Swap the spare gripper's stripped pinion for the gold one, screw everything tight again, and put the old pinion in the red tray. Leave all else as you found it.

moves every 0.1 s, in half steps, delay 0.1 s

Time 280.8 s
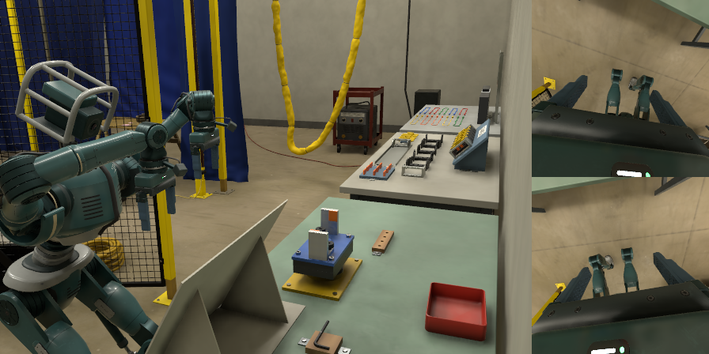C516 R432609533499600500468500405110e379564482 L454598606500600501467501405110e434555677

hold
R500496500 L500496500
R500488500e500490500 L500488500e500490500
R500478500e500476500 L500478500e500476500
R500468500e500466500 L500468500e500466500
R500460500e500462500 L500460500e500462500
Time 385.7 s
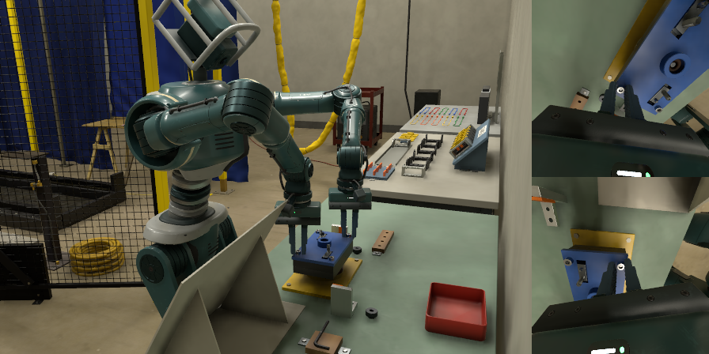C516 R518631530499600500403499523015e493531477 L554632556500600500402500522015e563547626

R500500500500618500500 L500500500500618500500
R500500500500616500500e502498504 L500500500500618500500
R500500500501616502500 L500500500500618500500
R500500500501618502500 L500500500499618498500e500498500
R500500500498618501500 L500500500499618498500
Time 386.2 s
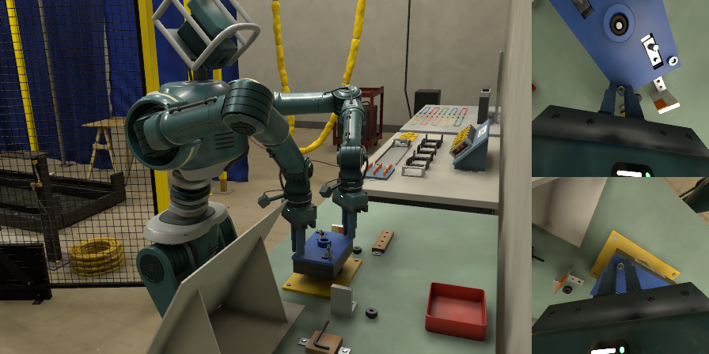C516 R518631530499600500477499597015e493531477 L554632556500600500477500597015e563548625

R500500500498618501500e503496505 L500500500500618500500e499494498
R500500500500618500500 L500500500500616500500
R500500500500618500500 L500498500500616500500
R500500500500618500500e502498504 L500498500500618500500e500498500
R500500500498610501485 L500500500500610500485
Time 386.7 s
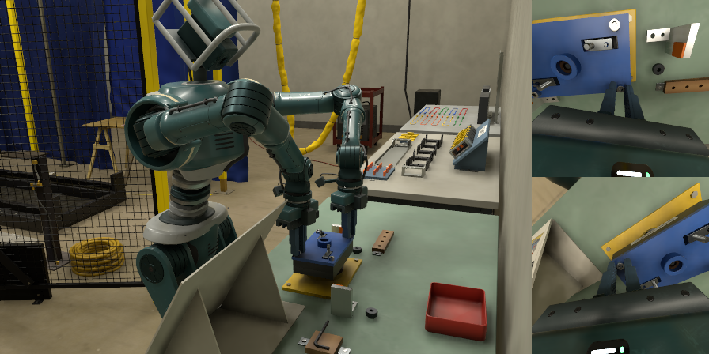C516 R518631530499600500577501564015e493531477 L554632556500600500576500565015e563548626

R500500500498568501500 L500500500500568500500
R500500500500524500500 L500500500500524500500
hold
R500500500500492500500 L500500500500492500500
R500500500500450500500 L500500500500450500500
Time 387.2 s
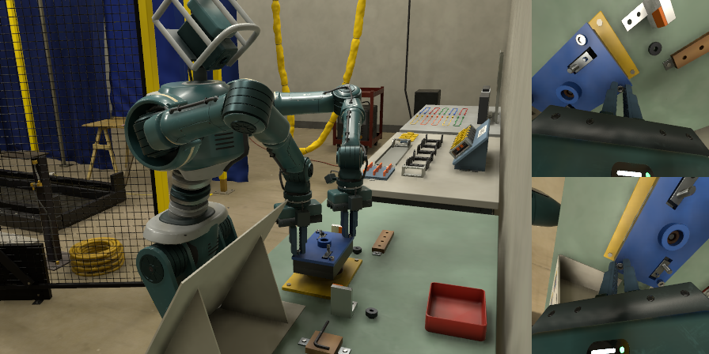C516 R518631530499600500596501528011e493531477 L554632556500600500596500529012e563547625

R500500500500406500500e500498500 L500500500500406500500e499496498
R500500500500386500500 L500500500500386500500
R500500500502382499500 L500500500500384500500
R500500500502382499500e500500500 L500500500500384500500e497498499
R500500500500384500500 L500500500500382500500
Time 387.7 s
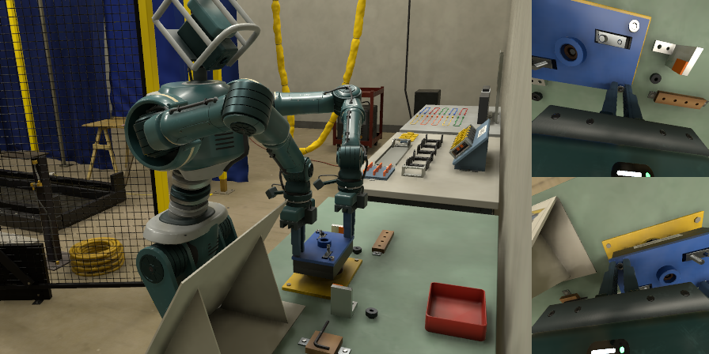C516 R518631530499600500537501593011e493531477 L554632556500600500537500593012e563548626

R500500500500384500500 L500500500500382500500
R500500500502382499500e499502498 L500500500500382500500e497500499
R500500500502382499500 L499500498500382500500
R500500500500382500500 L499500498500382500500e500500500
R500500500500382500500 L499500498500382500500
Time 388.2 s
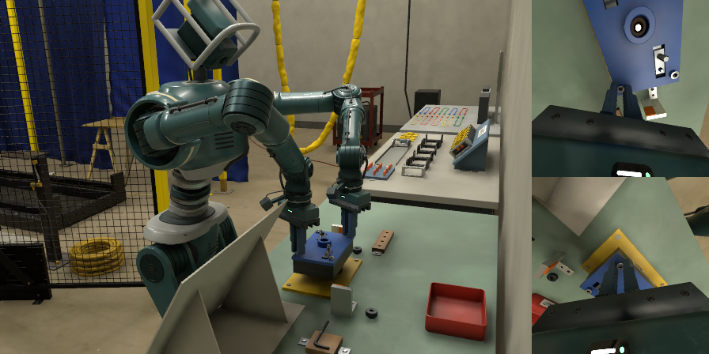C516 R518631530499600500434500575011e493531477 L554632557500600500433500574012e563547626

R500500500502382499500e498498501 L501500497500382500500e501498497
R500500500502382499500 L501500497498382501500
R500500500500382500500 L501500497498384501500e500500500
R500500500500382500500 L501500497500384500500
R500500500500382500500 L501500497499382498500e500500500
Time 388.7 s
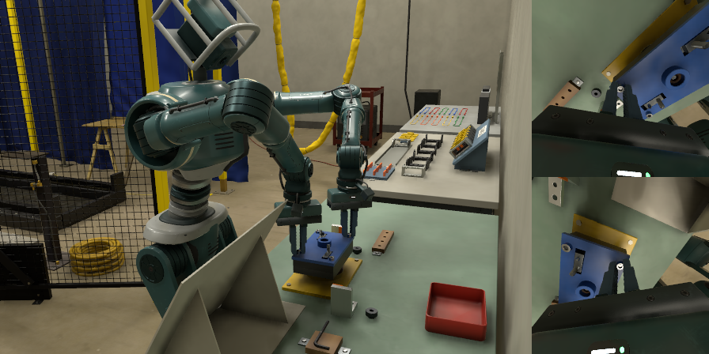C516 R518631530499600499404499474011e493531477 L554631557500600500404500474012e563547626

R502500499502382499500 L501500497499382498500
R502500499502382499500e498498501 L503500496500382500500e499498498
R502500499500384500500 L504500498500382500500
R502500499500382500500 L504500498499382498500
R502500499502382499500e499500498 L504500498499382498500e500498500
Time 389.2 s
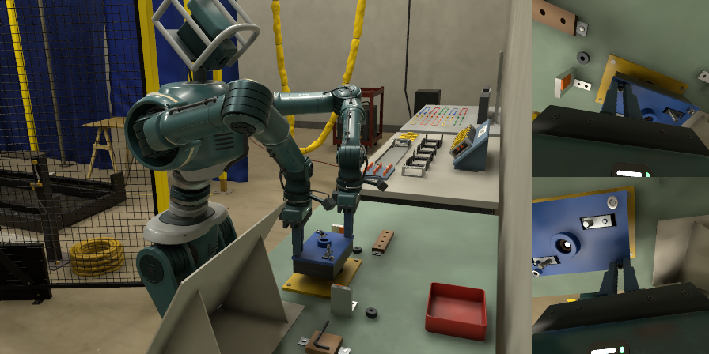C516 R518631530498600500480499402011e493531477 L554631557499600500481500402012e563548625

R502500499502382499500 L504500498499382498500
R502500499502382499500 L502500499499382498500e500496500
R502500499502390499500 L502500499500390500500
R502500499499432498500 L503500501500432500500
R500500500499476498500 L503500501499474498500
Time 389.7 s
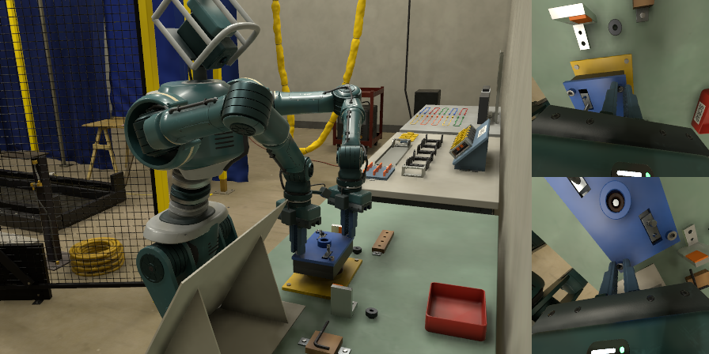C516 R518631530498600500575501433011e493531476 L554631556500600500575500434012e563548625

hold
R500500500500500500500
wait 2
R500500500500500500510 L503500501500502500510
R500500500500500500504 L503500501500502500504
hold
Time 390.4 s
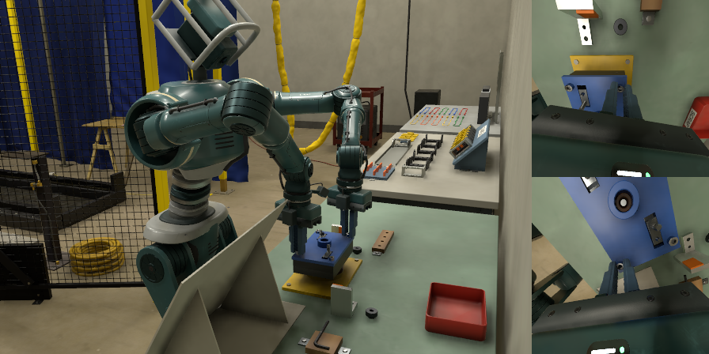C516 R518631530499600500577501437015e493531476 L554631556499600500578500437012e563548626

hold
R500500500500508500500 L499500498500508500500
R500500500500550500500e499496503 L500500500500548500500e500496496
R502500499500594500500 L500502500500594500500
R500500500500614500500 L498500501500614500500
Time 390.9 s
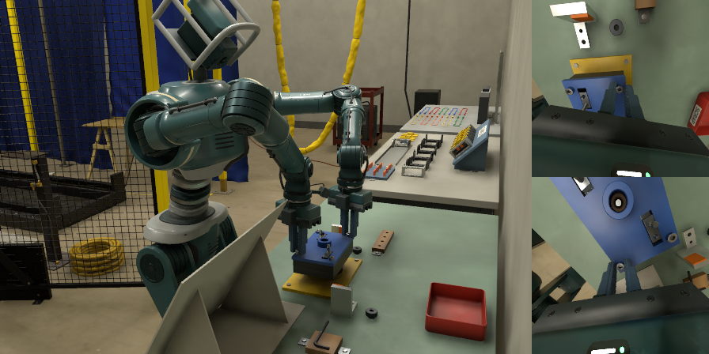C516 R518631530499600500567501425015e493531476 L555631556500600500567500426016e563547626

R500500500500618500500e501498502 L500500500500618500500e499496498
R500500500501618502500 L500500500500618500500
R500500500501618502500 L500500500500618500500
R500500500498618501500e502496504 L500500500500618500500e502498499
R500500500498616501500 L500500500500618500500
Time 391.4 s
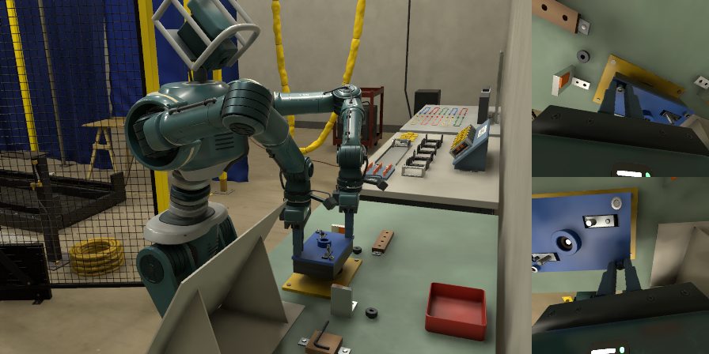C516 R518631530499600500464500407015e492531476 L554631556500600500465500406016e563548626

R500500500500616500500 L500500500500616500500
R500500500500618500500e500498500 L500500500500616500500e499498498
R500500500500618500500 L500500500500618500500
R501500502500618500500 L500500500500618500500e500496500
R500500500500618500500 L500500500500618500500
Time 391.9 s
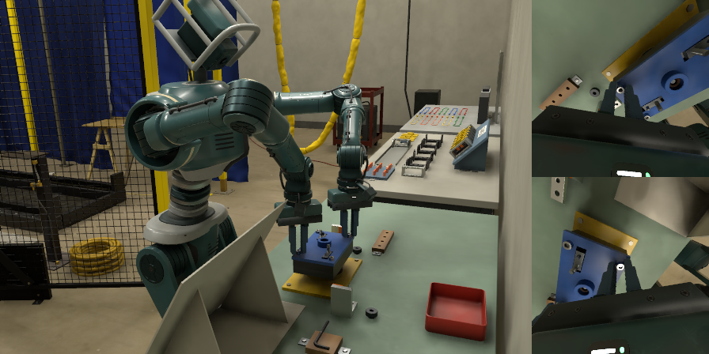C516 R518631530499600500401499490015e493531477 L554631556500600500401500489016e563547626

R500500500498618501500e502496504 L500500500500618500500
R498500501498618501500 L500500500500618500500e500498500
R500500500500616500500 L500500500500618500500
R500500500500616500500 L500500500499618498500e500498500
R500500500500618500500 L500500500500616500500
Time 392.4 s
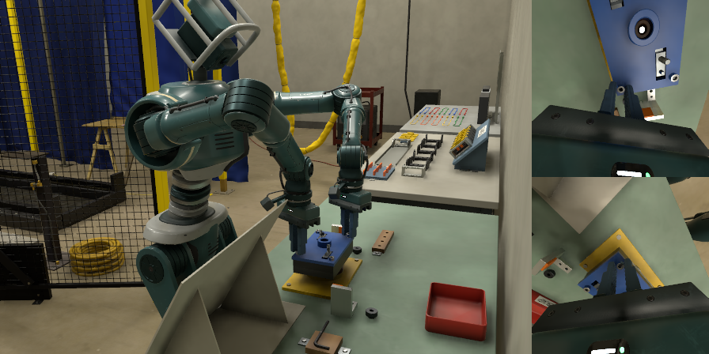C516 R518631530499600500446500584015e493530477 L554631556500600500446500584016e563547625

R500500500500618500500e501496502 L500498500500618500500e497496499
R500500500500618500500 L500500500500618500500
R500500500498618501500 L500500500500618500500
R500500500498618501500e502498504 L500500500500616500500e500498500
R500500500500618500500e498508496 L500500500500618500500
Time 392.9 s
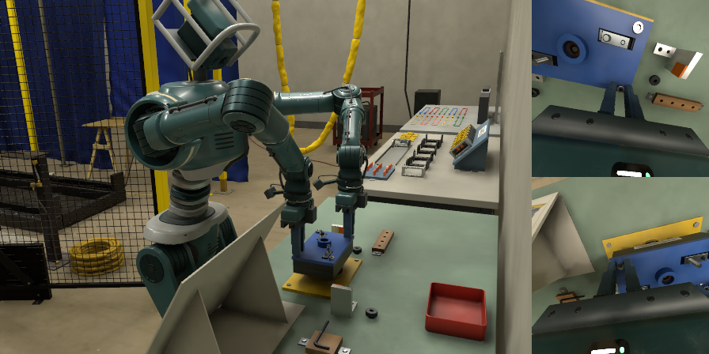C516 R518631530499600500552501586015e493530477 L554631556500600500551500586016e563548626

R500500500500610500485e492520482 L500500500500610500484
R500500500500568500500 L500500500500568500500
R500500500500524500500 L500500500500524500500
hold
R500500500500492500500 L500500500500492500500
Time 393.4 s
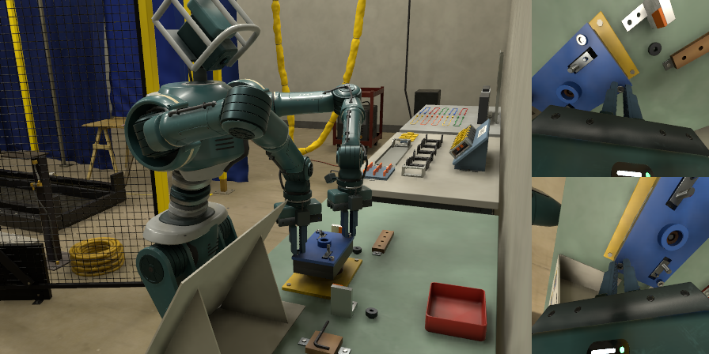C516 R518631530499600500596501527012e492533475 L554631556500600500596500528011e563547625

R500500500500450500500 L500500500500450500500
R500500500500406500500 L500500500500406500500e500498500
R500500500500386500500 L500500500500386500500
R500500500500384500500 L500500500500384500500
R500500500500382500500e500498500 L500500500500382500500e500498500
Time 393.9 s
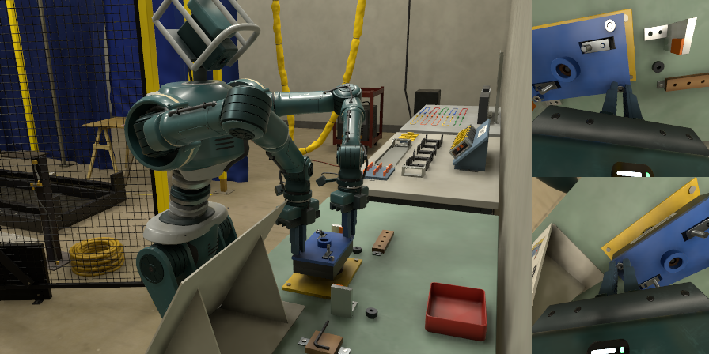C516 R518631530499600500565501576011e492533475 L554631556500600500565500576011e563547625

R500500500500382500500 L500500500500382500500
R500500500500382500500 L500500500500382500500
R500500500502382499500e500496500 L500500500500382500500e497498499
R500500500502382499500 L499500498500382500500
R500500500500382500500 L499500498500382500500
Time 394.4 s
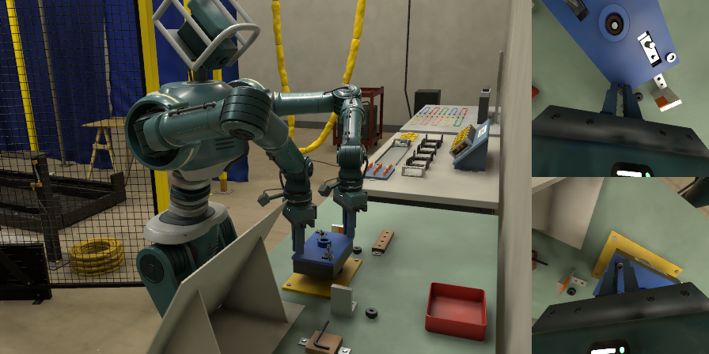C516 R518631530499600499472500596011e492533475 L554631557500600500471500596011e563547626

R500500500500384500500 L499500498500384500500e500500500
R500500500502382499500 L501500497500384500500
R500500500502382499500e499496503 L501500497500382500500e502496499
R500500500500382500500 L501500497500382500500
R500500500500382500500 L501500497500382500500
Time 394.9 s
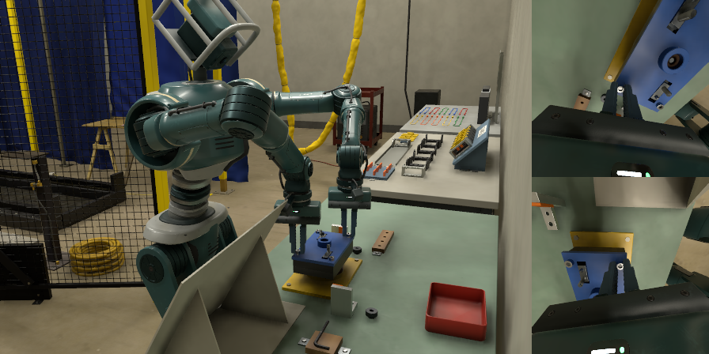C516 R518631530499600500400499507011e492533475 L554631557500600500400500506011e563547626

R500500500500382500500 L501500497499382498500e500498500
R500500500500382500500 L501500497499382498500
R500500500502382499500e501496502 L502500499500382500500e497498499
R500500500502384499500 L502500499500382500500
R500500500500382500500 L502500499499382498500
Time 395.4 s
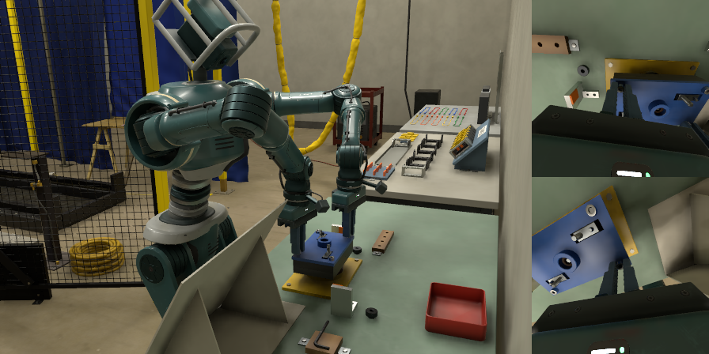C516 R518631530499600500450499414011e492532475 L554631557500600500450500413011e563547626

R500500500500382500500 L502500499499382498500e500500500
R500500500500382500500 L502500499500382500500
R500500500500382500500 L502500499500382500500e499496498
R500500500500390500500e499498503 L502500499500390500500
R500500500500432500500 L502500499500432500500
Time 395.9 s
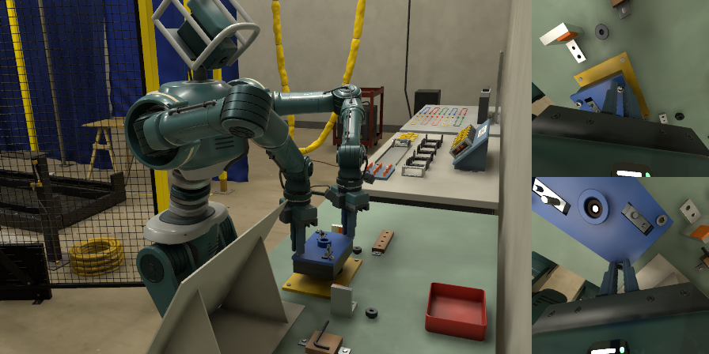C516 R518631530499600500555500416011e492533475 L554631556500600500555500417011e563547625

R500500500500476500500 L502500499500476500500
hold
hold
R500500500500500500510 L502500499499502498510
R500500500500500500504 L502500499499502498504
